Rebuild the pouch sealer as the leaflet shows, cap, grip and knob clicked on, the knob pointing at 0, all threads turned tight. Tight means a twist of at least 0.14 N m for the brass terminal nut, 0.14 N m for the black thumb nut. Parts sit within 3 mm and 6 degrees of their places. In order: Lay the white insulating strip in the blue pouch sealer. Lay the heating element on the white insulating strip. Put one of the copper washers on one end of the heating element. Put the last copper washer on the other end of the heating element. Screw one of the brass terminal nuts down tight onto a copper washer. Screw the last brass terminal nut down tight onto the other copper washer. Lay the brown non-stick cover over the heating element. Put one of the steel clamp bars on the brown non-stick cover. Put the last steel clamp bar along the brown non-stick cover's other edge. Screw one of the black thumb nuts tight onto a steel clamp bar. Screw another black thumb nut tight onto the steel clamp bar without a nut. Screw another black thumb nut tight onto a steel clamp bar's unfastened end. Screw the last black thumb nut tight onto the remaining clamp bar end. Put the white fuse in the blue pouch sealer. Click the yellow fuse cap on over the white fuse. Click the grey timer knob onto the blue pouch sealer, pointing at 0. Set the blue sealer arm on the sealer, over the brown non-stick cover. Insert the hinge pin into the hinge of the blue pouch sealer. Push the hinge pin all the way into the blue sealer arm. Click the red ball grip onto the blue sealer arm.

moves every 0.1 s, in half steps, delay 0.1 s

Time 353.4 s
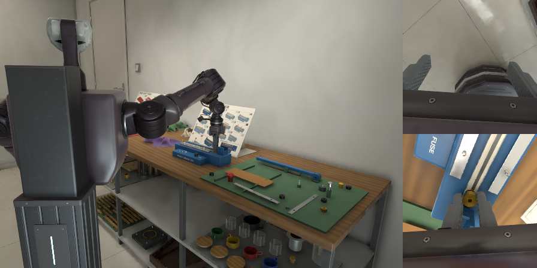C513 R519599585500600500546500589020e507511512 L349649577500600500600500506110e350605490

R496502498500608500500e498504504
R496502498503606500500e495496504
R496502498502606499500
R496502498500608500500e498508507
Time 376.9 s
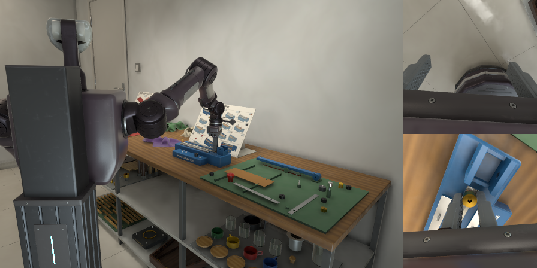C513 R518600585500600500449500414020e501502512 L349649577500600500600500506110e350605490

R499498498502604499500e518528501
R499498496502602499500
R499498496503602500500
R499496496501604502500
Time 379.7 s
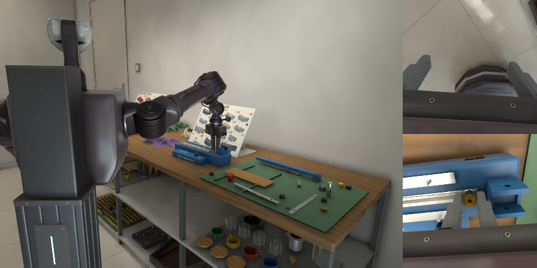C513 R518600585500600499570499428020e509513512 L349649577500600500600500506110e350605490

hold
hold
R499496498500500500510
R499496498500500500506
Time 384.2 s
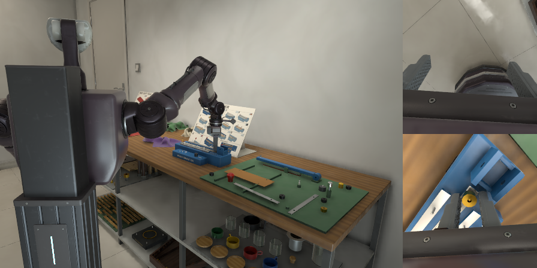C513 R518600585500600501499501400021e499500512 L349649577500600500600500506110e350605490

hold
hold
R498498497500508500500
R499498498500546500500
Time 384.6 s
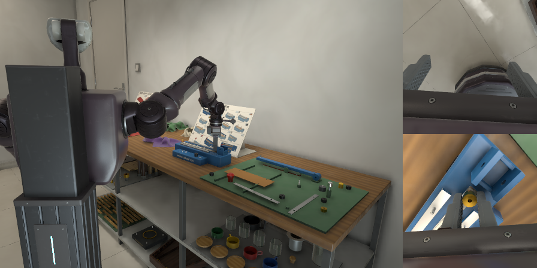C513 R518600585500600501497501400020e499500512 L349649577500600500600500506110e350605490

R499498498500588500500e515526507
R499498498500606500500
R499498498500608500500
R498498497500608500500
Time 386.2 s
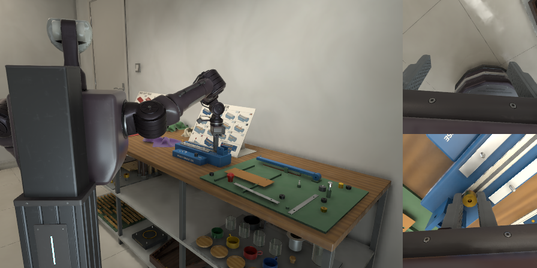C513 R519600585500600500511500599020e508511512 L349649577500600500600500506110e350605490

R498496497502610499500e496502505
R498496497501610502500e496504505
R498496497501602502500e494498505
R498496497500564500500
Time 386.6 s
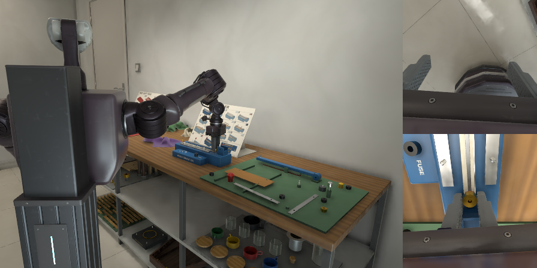C513 R519600585500600500579500561020e508511511 L349649577500600500600500506110e350605490

R498496497500522500500
hold
hold
R498498497500522500500
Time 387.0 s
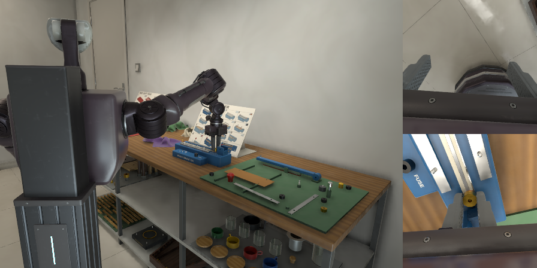C513 R519600585500600500585500553019e508511511 L349649577500600500600500506110e350605490

R498498497502540499500
R498498497502530499500
R498498497500512500500
hold
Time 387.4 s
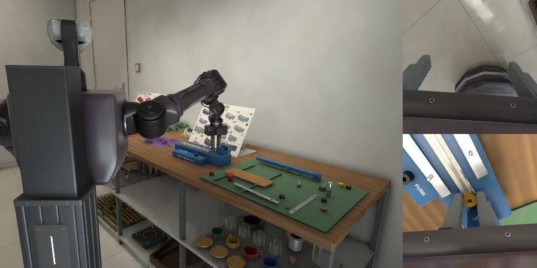C513 R519600585500600500593499536019e509512511 L349649577500600500600500506110e350605490

hold
R498498497500502500510
R498498497500502500507
hold
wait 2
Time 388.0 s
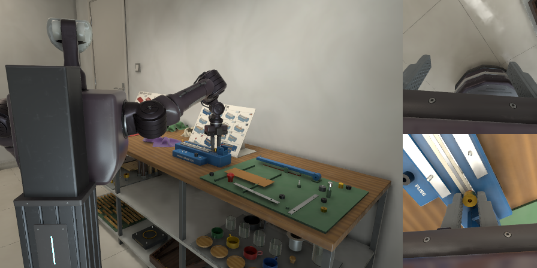C513 R519600585500600500593500536029e509512511 L349649577500600500600500506110e350605490

hold
R499486498
R499470498e484480505
R500450493e482466499
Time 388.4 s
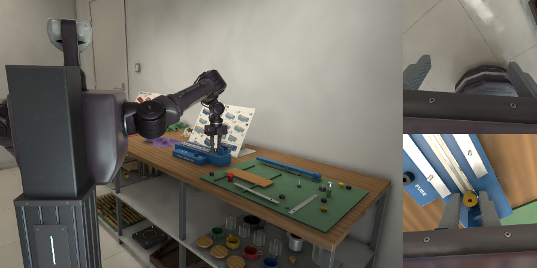C513 R519599585500600500594500535026e508510511 L349649577500600500600500506110e350605490

R505436484500498500500e490468490
R522444462500492500500e507472472
R542466435500486500500e525474450
R555488416500484500500e536480434 L500498497
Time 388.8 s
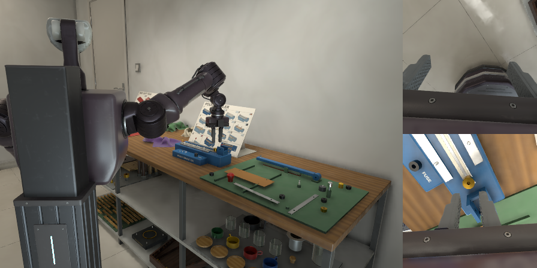C513 R524587577500600500591500541026e510502503 L349649577500600500600500506110e350605490

R558500410500482500500e535484432
R556506410499482498500e533494434
R554508411499482498500e531502433
R555508413499482498500e521496437
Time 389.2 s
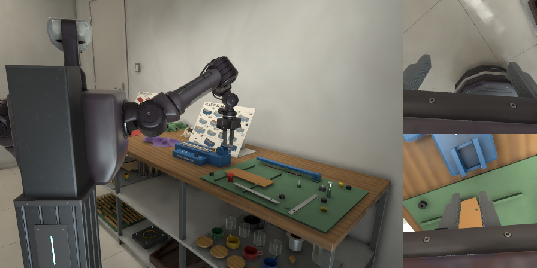C513 R535588561500600501586499551026e519501486 L349649577500600500600500506110e350605490

R557508412499480498500e515494439
R556508410500480500500e514500441
R557508409498482501500
R557508409499482498500
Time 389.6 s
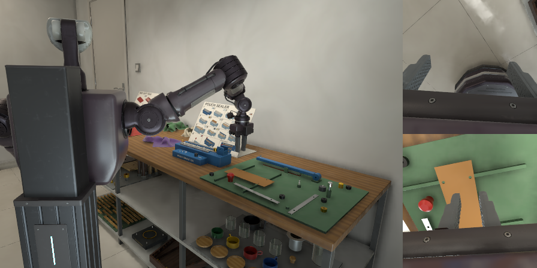C513 R549590542500600501577500564026e523501471 L349649577500600500600500506110e350605490

R556508410499482498500
R556506410499482498500
R556506410499482498500
R557508412500482500500
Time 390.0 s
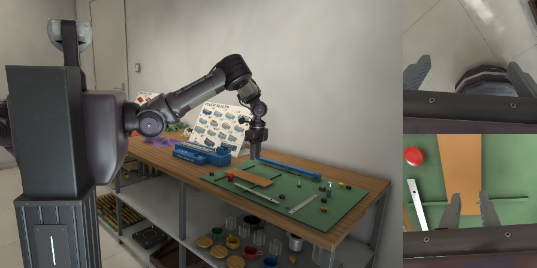C513 R562592523500600500567499574026e522499460 L349649577500600500600500506110e350605490

R557508412500482500500
R558508410499482498500
R555508413499482498500
R557506412499482498500
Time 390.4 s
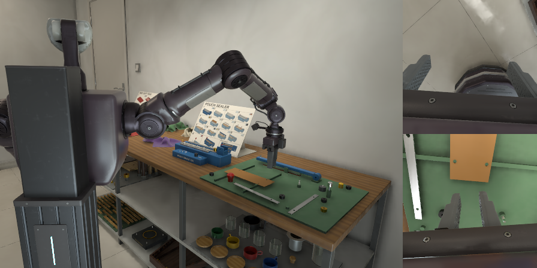C513 R575595504500600500556500583026e521498454 L349649577500600500600500506110e350605490

R557506412500482500500
R555508413500482500500
R555510413500482500500
R557508412500482500500
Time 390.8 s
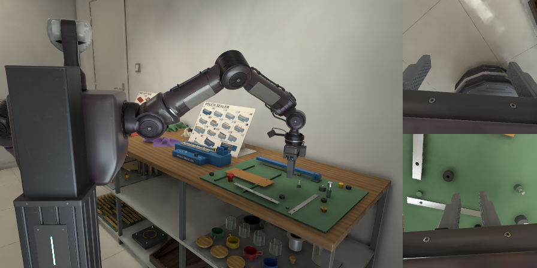C513 R590597482500600500543500590026e522499453 L349649577500600500600500506110e350605490

R557506412500482497500
R550506419500484497500
R543506429499486498500
R533504444500488500500
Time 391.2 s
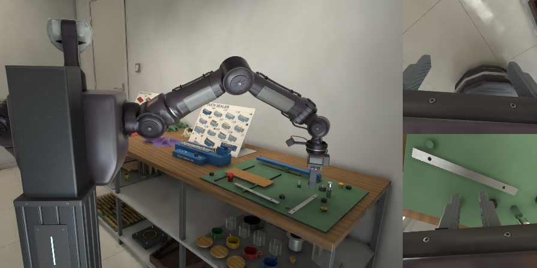C513 R602599465500600500531500595026e525504453 L349649577500600500600500506110e350605490

R525502457500492500500
R517502473499494498500
R506500488
hold
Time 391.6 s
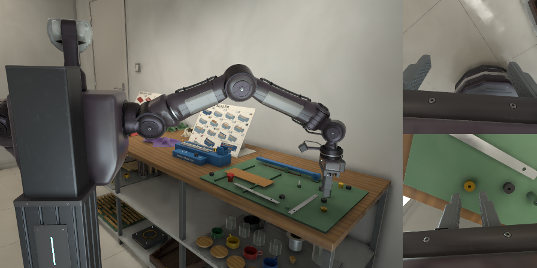C513 R606600459500600500526500597026e526508454 L349649577500600500600500506110e350605490

hold
hold
R499510498502500499507
R499522498
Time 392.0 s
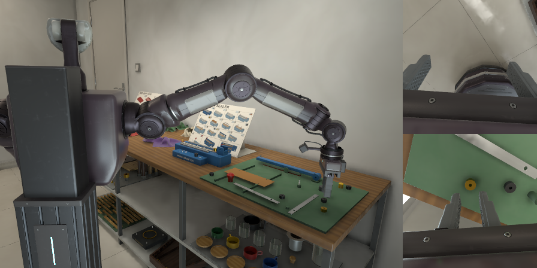C513 R606601459501600500526500596026e526508454 L349649577500600500600500506110e350605490

R499526498
R499526498
R497526500
R499526498
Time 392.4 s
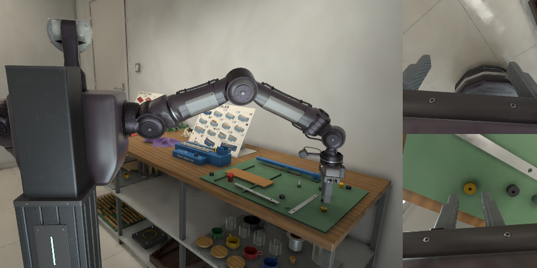C513 R606606459501600500526499597033e528511453 L349649577500600500600500506110e350605490

R499526498
R497528500
R498524497
R498520497
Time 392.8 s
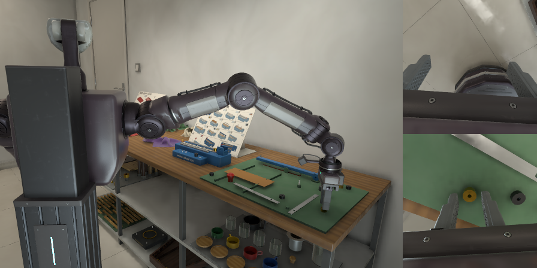C513 R606613459501600500526499597033e529515453 L349649577500600500600500506110e350605490

R497512500
hold
hold
hold
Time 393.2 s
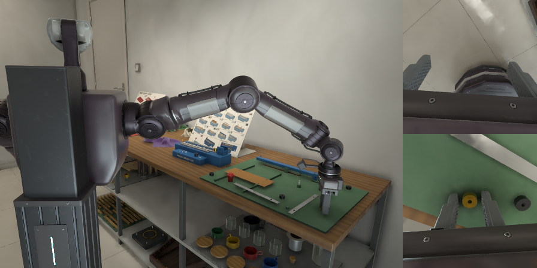C513 R606615459501600500526499597033e529516453 L349649577500600500600500506110e350605490

R499496498500502500467
hold
hold
hold
hold
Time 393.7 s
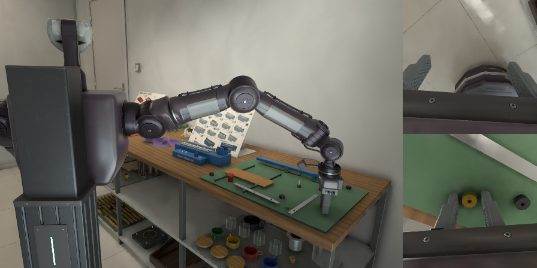C513 R606615460501600500527500596023e529516453 L349649577500600500600500506110e350605490

hold
hold
hold
R498480497
R497462500500498500500
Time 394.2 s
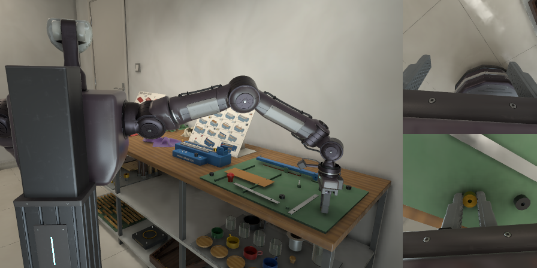C513 R606614459501600500527500596020e529515453 L349649577500600500600500506110e350605490

R487450512500490500500
R474454526501480502500
R465466538500472500500
R458484548500466500500
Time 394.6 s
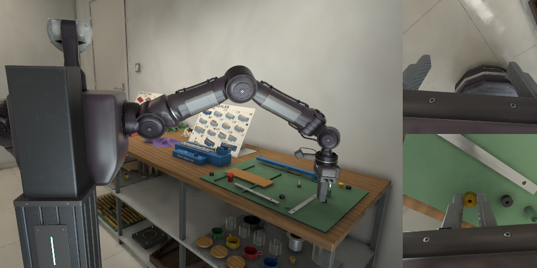C513 R602604465501600500514500599020e525506454 L349649577500600500600500506110e350605490

R454492553500462500500
R453494551501462502500
R455492550501464502500
R456492552500464500500
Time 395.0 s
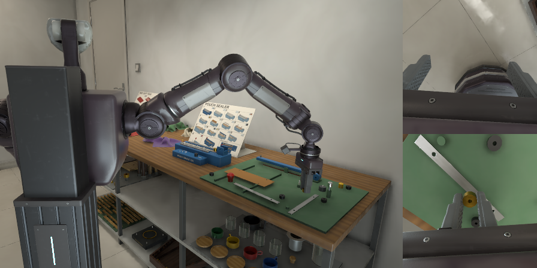C513 R592603476500600500485500599020e522498455 L349649577500600500600500506110e350605490

R456492552500462500500
R455492550500462500500
R455490550500464500500
R455492550501464502500
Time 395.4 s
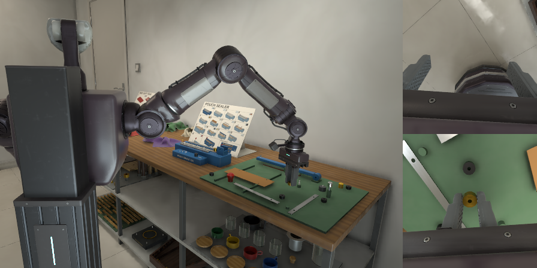C513 R581602489500600500455500589020e518493458 L349649577500600500600500506110e350605490

R455492550501462502500
R456492552500462500500
R456492552500464500500
R455492550502464499500
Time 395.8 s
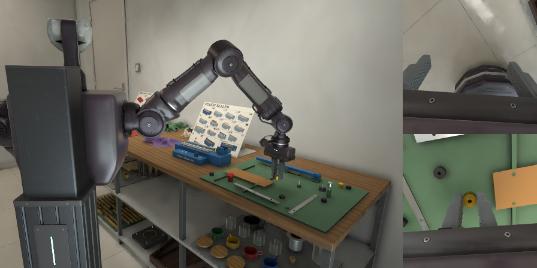C513 R572601499500600500434500575020e515489462 L349649577500600500600500506110e350605490

R455492550503462500500
R455492550501462502500
R456492552500464500500
R456492552500464500500
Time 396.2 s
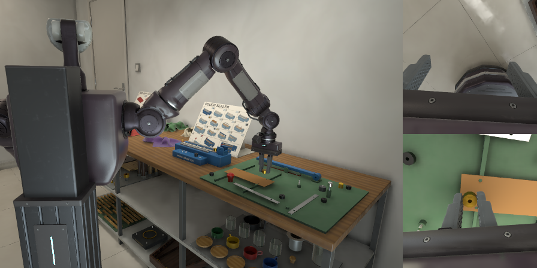C513 R563599511500600500415500553020e512486467 L349649577500600500600500506110e350605490

R455492550500464500500e501500514
R455492550500464500500e511508505
R455492550501462502500e514514505
R455492550500462500500e508510514
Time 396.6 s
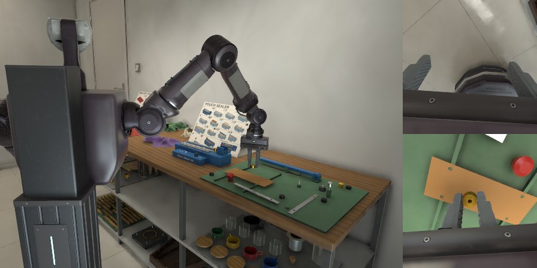C513 R553598522500600500404500527020e512486468 L349649577500600500600500506110e350605490

R456492552500464500500e502506523
R456490552500464500500e503508525
R455492550500462500500e502508526
R455492550500462500500e501508529
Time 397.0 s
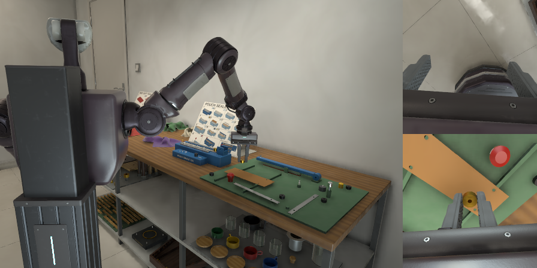C513 R543597534500600500400500499020e513487473 L349649577500600500600500506110e350605490

R455492550500464500500e502510530
R455492550501464502500e499506536
R455492550501462502500e499508536
R454490553502462499500e498510538
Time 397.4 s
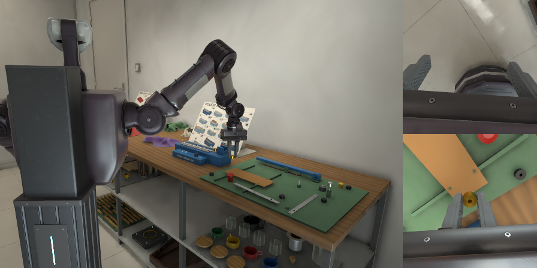C513 R533595545500600500404500471020e512489479 L349649577500600500600500506110e350605490

R455492550502464499500e498514538
R455492550500464500500e493512542
R456492552500464500500e493514545
R456492552500462500500e489510545
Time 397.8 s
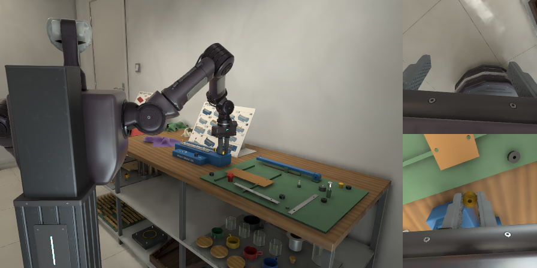C513 R524594557500600500416500445020e511491487 L349649577500600500600500506110e350605490

R455492550501462502500e486512545
R455490550501462502500e486516545
R455490550502464499500e487518547
R457492549502464499500e484518549
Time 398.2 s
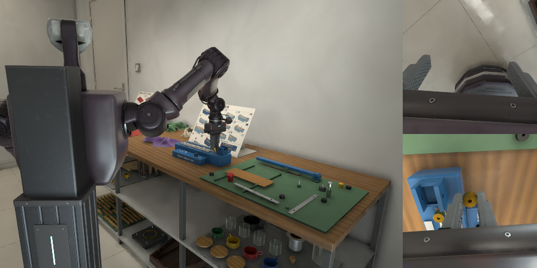C513 R513592570500600500438500421020e508494496 L349649577500600500600500506110e350605490

R457492549500464500500e480520551
R457492549500464500500e478522551
R460492547500466500500e475518548
R465492540501470502500e475516543
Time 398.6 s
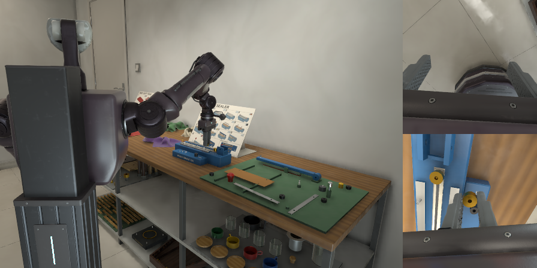C513 R505591580500600500458500409020e504497506 L349649577500600500600500506110e350605490

R469494532503476500500e477514536
R474494526502480499500e475510530
R483494515500488500500
R492496503500496500500
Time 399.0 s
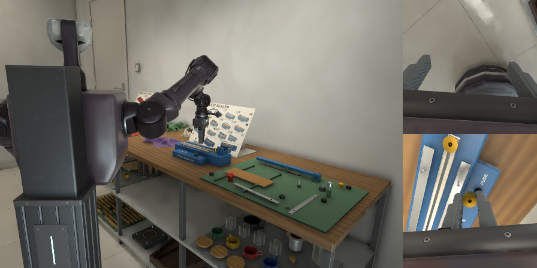C513 R500591586500600500472500404020e500499511 L349649577500600500600500506110e350605490

hold
hold
hold
hold
B505502500
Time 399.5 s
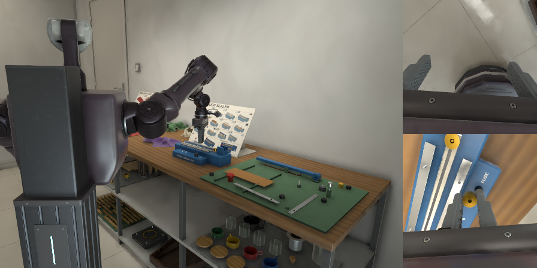C513 R500591586500600500473500404020e500499511 L349649577500600500600500506110e350605490

B514506500
B524511500
B532516501
B539519501
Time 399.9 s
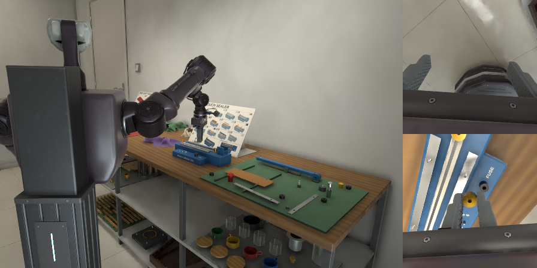C513 R496591593500600500473500404020e494499521 L345648584500600500600500506110e345605499

B543521501
B545523501
B545523500
B544521500
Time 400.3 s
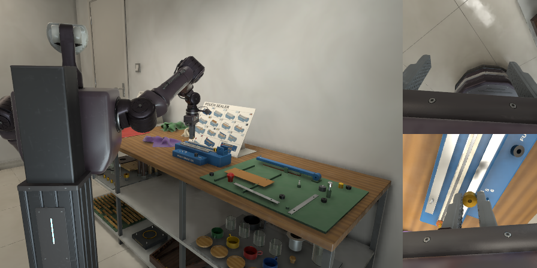C513 R485591612500600500473500404020e483499539 L334649602500600500600500506110e334605518

B539519501
B533516501
B525512500
B516508500
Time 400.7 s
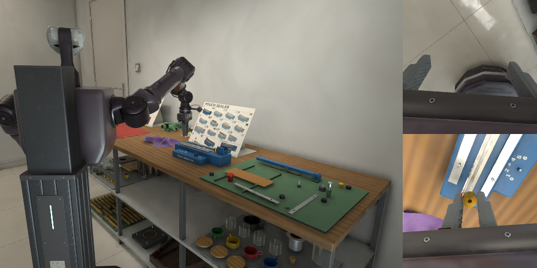C513 R475591628500600500473500404020e476499554 L325649618500600500600500506110e326605532

hold
R501498494
hold
hold
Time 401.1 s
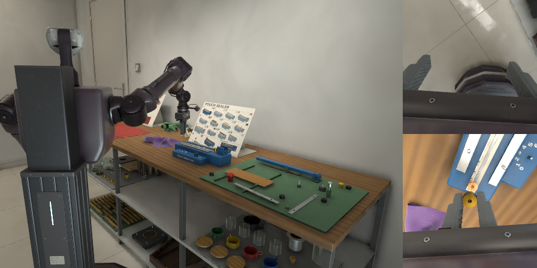C513 R474590630500600500473500404020e475499555 L323648620500600500600500506110e326605533

hold
hold
hold
hold
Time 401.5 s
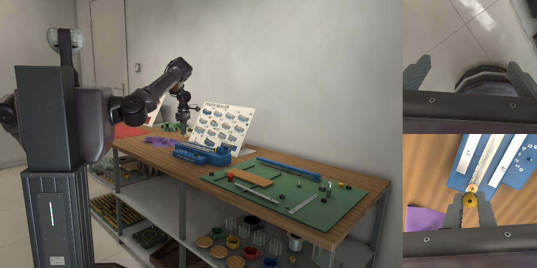C513 R474591630500600500473500404020e474499555 L323649620500600500600500506110e325605533

hold
hold
R495508496
R494520495
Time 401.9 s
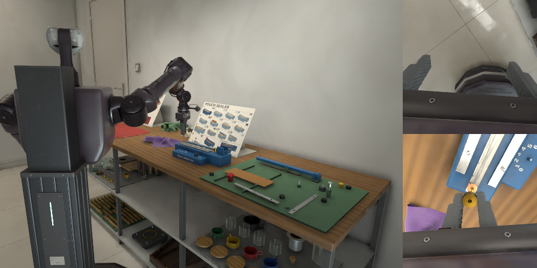C513 R474591630500600500473500404020e475499555 L324649620500600500600500506110e325605533

R494522495
R496518495
R496510495
hold
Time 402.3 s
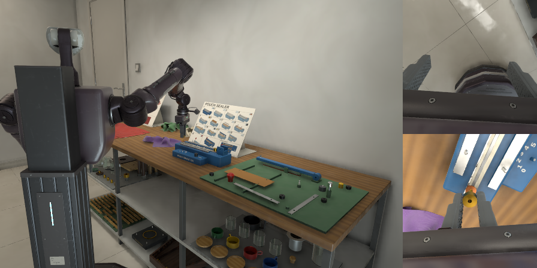C513 R473596629500600500473500404020e476501556 L324649620500600500600500506110e325605533

hold
hold
hold
R498502497502498499500
R499506496
